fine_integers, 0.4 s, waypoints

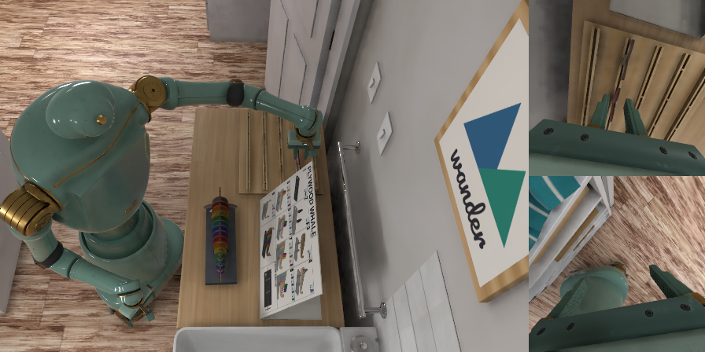R 320 -221 610, 0 0 -100, 0 -100 0, 110. L 539 481 884, -1 -1 -100, -84 -54 1, 26. Base. Camera 842 -410 2200, -24 48 -85, 85 52 5
32022,-22092,60977,31386,5,16,11000,53871,48118,88411,27429,-15090,-78,2617,0,0,0

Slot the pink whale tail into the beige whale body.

32017,-22092,60963,31392,2,12,11000,53892,47966,84806,27498,-15295,78,2617,8,16,-6
